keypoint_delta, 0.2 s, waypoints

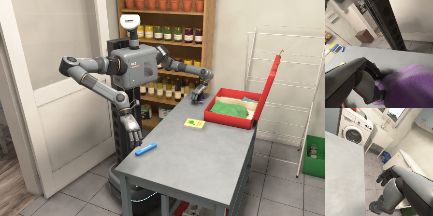R -151 761 1184, -1 100 0, 50 0 -87, 56, tips 16 11 124, 27 83 125, 6 83 124, -16 84 121. L 265 927 2014, 7 100 4, 82 -8 57, 38, tips 17 -20 124, 26 -74 125, 6 -74 124, -15 -75 121. Base. Camera 1748, -1 44 90, 100 2 0

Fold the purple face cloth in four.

R501500500502500496497500504t500500500i500499500m500500500r500500500 L501503500496500498503499503t500498500i500502500m500501500r500504500 B500500500
